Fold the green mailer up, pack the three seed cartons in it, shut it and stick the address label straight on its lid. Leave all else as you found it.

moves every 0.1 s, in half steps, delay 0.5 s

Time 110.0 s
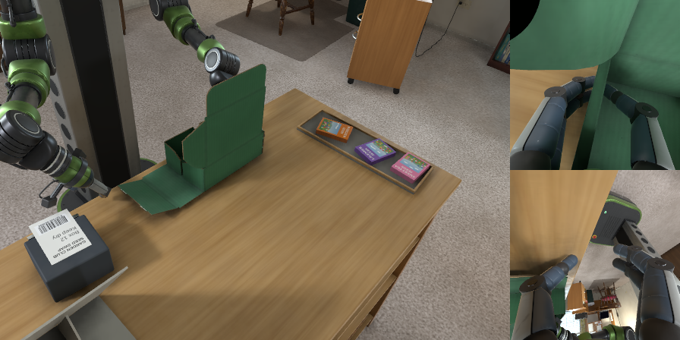C543 R416679416503589545406487531048t500468645i512533646m488532646e373632479 L513681468564567463446505416005t500517644i512496646m488495645e441632576

hold
L498498504
L494498505 B502500500
L491498508 B504500500
L488500511 B507500500
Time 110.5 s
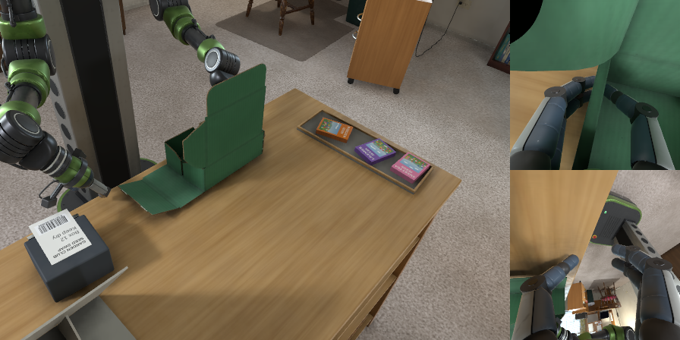C543 R416679416503589545406487531048t500467645i512532646m488532646e373632479 L513680468564567463446505416005t500517644i512496646m488495645e441632576

L485500514 B509501500
L480500516 B511501500
L475500521 B513501500
L471500525 B514501501
L470498526 B515501501
L468498527 B516501500
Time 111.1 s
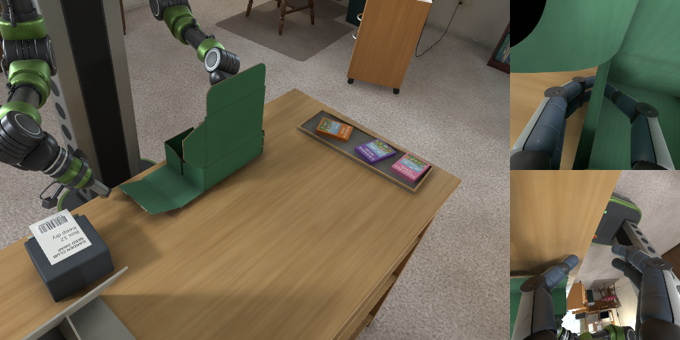C543 R417679415503589545406488531048t500467645i512532646m488532646e374632477 L513680468564567463446505416005t500517644i512496646m488495645e442632576

L467498529 B517501500
L465498527m500511494 B517501500
L465500530 B516501501
L465498530 B516501500
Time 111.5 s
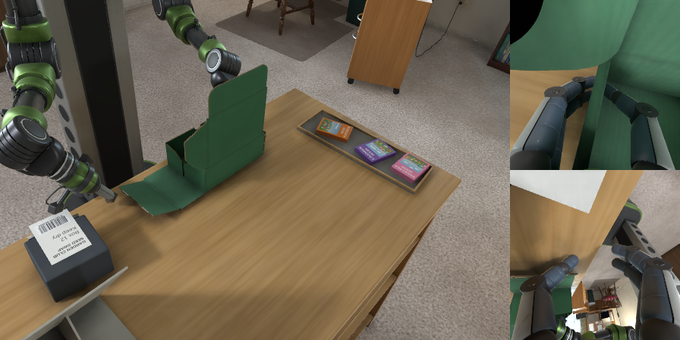C543 R421679412503589545406487531048t500467645i512532646m488532646e378632475 L514681468564567463446505416005t500517644i512496646m488495645e443632577

L467498529 B515501500
L469498526 B514501500
L472500523 B513501501
L474500522 B511500501
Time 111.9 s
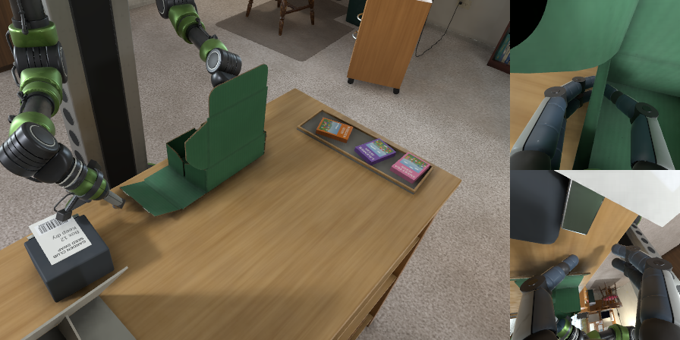C543 R426679408503589545406487531048t500467645i512532646m488532646e383632470 L514680468564567463446505416005t500517644i512496646m488495645e446631578

L478500518i500504499 B509500500
L483498514 B507500500
L486498511 B505501500
hold
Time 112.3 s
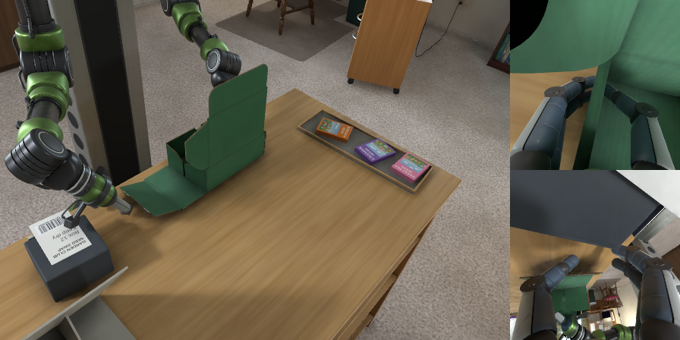C543 R432679403503589545406487531048t500467645i512532646m488532646e389632466 L514680468564567463446505416005t500517644i512496646m488495645e449629579

hold
hold
hold
hold
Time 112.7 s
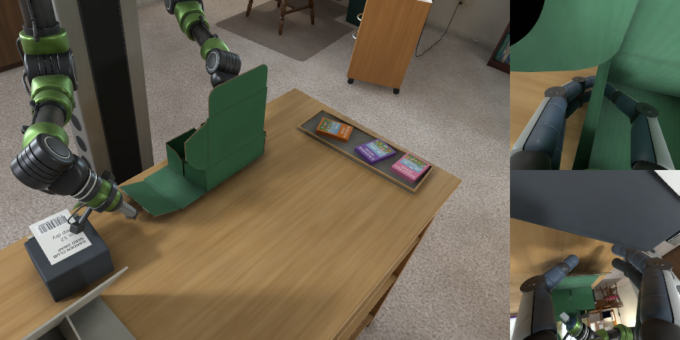C543 R435679401503589545406487531048t500467645i512532646m488532646e391632464 L514680468564567463446505416005t500517644i512496646m488495645e451628581

hold
L500500503500506500500
R501500504497500500500 L500502503500512500500
R511510509487498501500 L500502506501516499500
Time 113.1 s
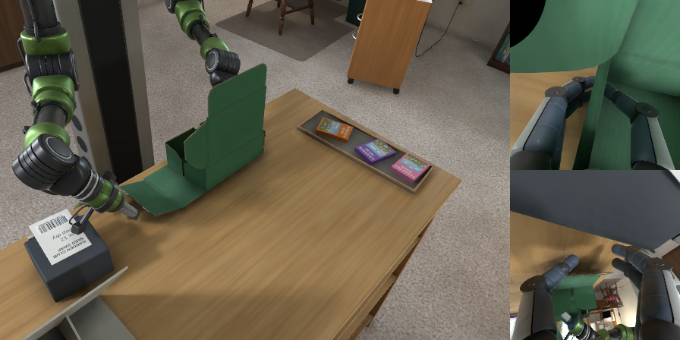C543 R435679401503589545406488531048t500467645i512532646m488532646e391632464 L514680468564567463446505416005t500517644i512496646m488495645e451628581

R522522518477494502500 L500504503499518499500
R529524522 L500506503
R530518526491496503500 L500512503499508499500
R529508525508500503500 L500514503
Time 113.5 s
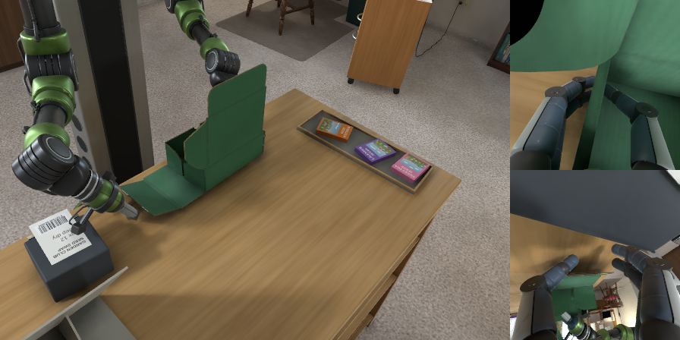C543 R435679401503589545406487531048t500467645i512532646m488532646e391632464 L514681468564568463446505416005t500517644i512496646m488495645e451628581

R525502523525504506500 L499514501
R521500519539508510500
R519498515548510513500t500498501
R518496513553510516500
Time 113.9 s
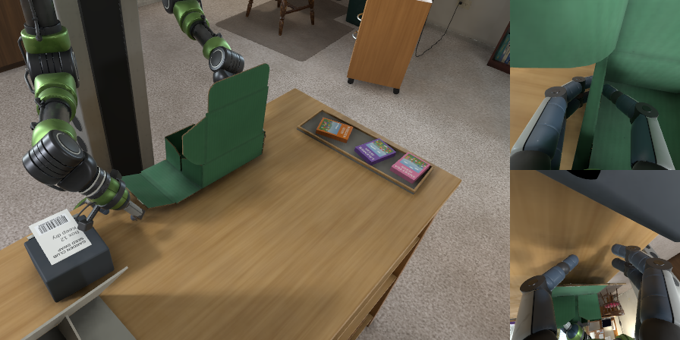C543 R437681402501592538405489530048t500467645i512532646m488532646e390632467 L514681469561568458439506421005t500517644i512495647m488495644e449628580

R519496515555510514500t500497501 Lt500491497i500506497
R525502523550508500500
R529510533549506482500
R530514541545502472500t500501500
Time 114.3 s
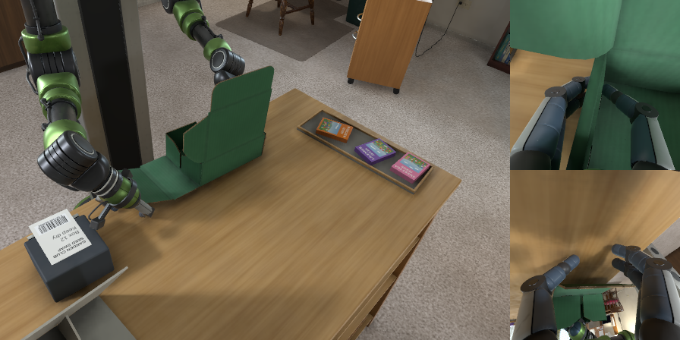C543 R441682406500589545406485530046t500469645i512532646m488532646e392632465 L514682469561567457438506422005t500517644i512495647m488495644e449628580

R526514545541498470500t500501500
R506494489501502499500t500500499 L503502497 B500500499
R503480483t500499500
Rt500499500
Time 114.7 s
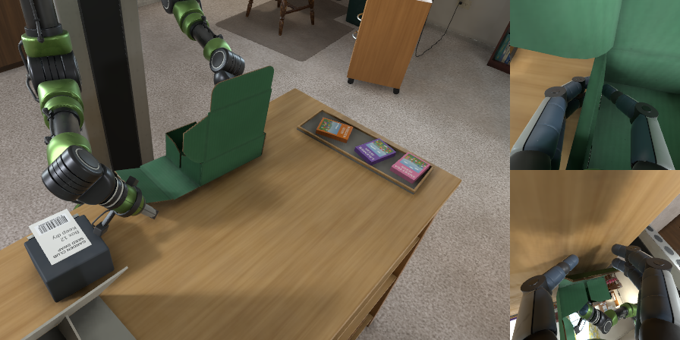C543 R444679407499578562410472533048t500466646i512532646m488532646e395631457 L514682469561567457438506422005t500517644i512495647m488495644e449628580

R497488494496502498500
hold
L500500500t500495498i500504498m500506497
L500496500t500499500i500501500m500501500
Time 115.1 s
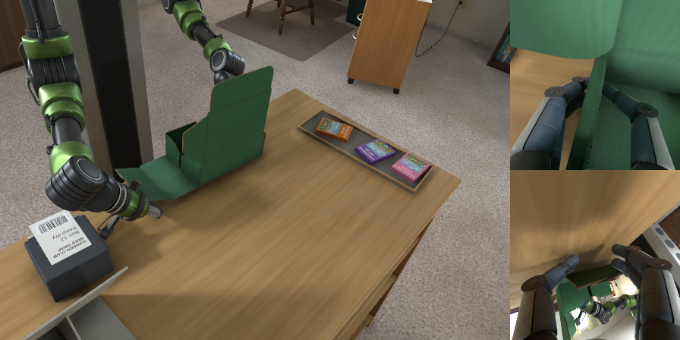C543 R446681409501574568409472531047t500467645i512532646m488532646e395631456 L514682469561567458438506422005t500517644i512495646m488495644e449628580

L500490500t500501500i500499500m500499500
L500488500t500502500i500497500m500498500
L499486501t500504500i500496500m500497500
Lt500507500i500491500m500491500
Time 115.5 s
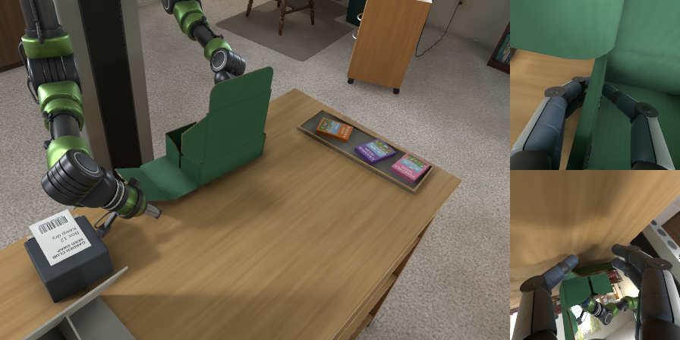C543 R446678407502576565410474534048t500466645i512532646m488532646e395631457 L514682468560567457438506422005t500517644i512495646m488495644e449628580

Lt500510500i500484500m500486501
Lt500505501m500488502
Lt500500501m500492502
Lt500496501
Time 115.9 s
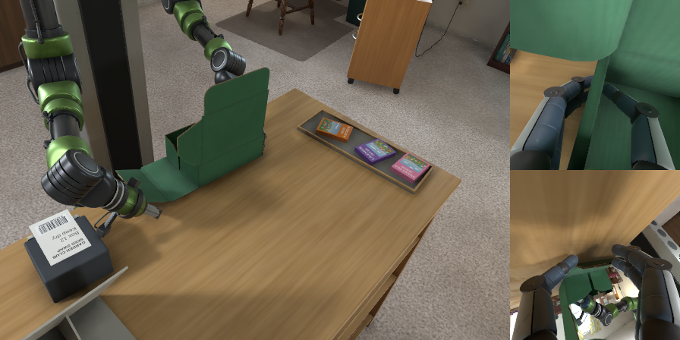C543 R446678407502576564410474534048t500466645i512532646m488532646e395631457 L514681468560567457438506422008t500519645i512494647m488492645e449628580

Lt500497500
Lm500499500
Lm500499500
L499500501500502500500t500495500i500505500m500505500
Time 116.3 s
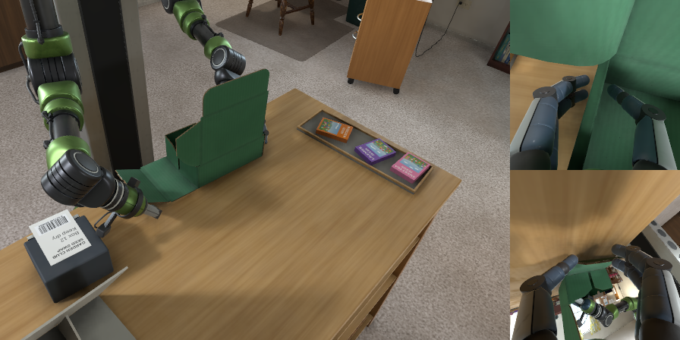C543 R446678407502576564409474534048t500466645i512532646m488532646e395631457 L514680468560567457438506422029t500527645i512481647m488481645e449628580

L497500503499510501500m500505500
L494500503497516503500t500495500i500505500m500505500
L494500503496522504500t500495500i500505500m500505500
L494500503494524505500t500495500i500505500m500505500
L494500503494526505500t500495500i500505500m500505500
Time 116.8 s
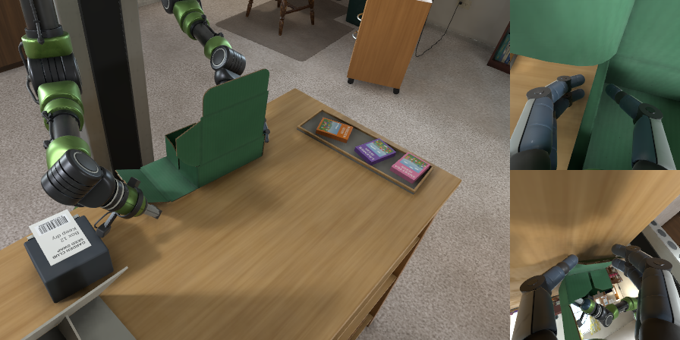C543 R446678407502576564410474534048t500466645i512532646m488532646e395631457 L514680468560567457438506422028t500523645i512478647m488478647e449628580

L494500503494522505500t500495500i500505500m500505500
L494500503496516504500t500495500i500505500m500502500
L497500503t500495500i500505500m500500499
Lt500499500i500501500m500502500
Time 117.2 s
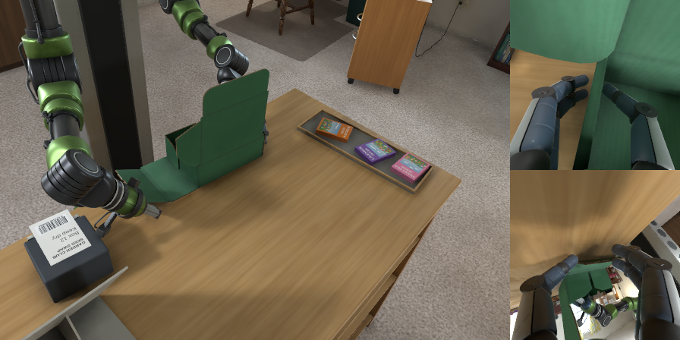C543 R446678407502576564410474534048t500466645i512532646m488532646e395631457 L513681468556567452432504427017t500518645i512483647m488484647e447628580

Lt500496498i500504498m500506498
Lt500492496i500507497m500510497
L500500503t500488494i500510496m500512496
L503498506m500511496
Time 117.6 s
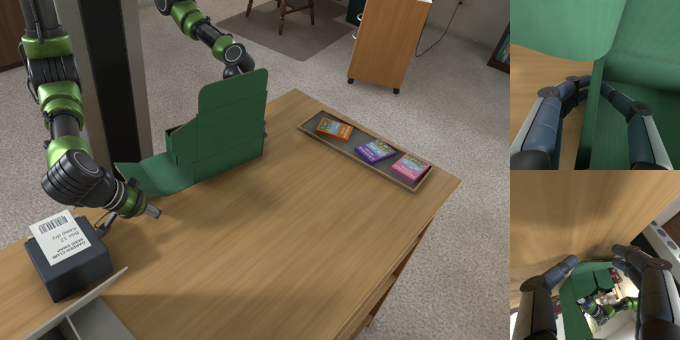C543 R446678407502577564410474534048t500466645i512532646m488532646e395631457 L512681468548568444424500435008t500513646i512488647m488487647e445628577

L508498512t500488495
L516498517499498499500i500509496
L523498525499494499500
L530498529499490499500
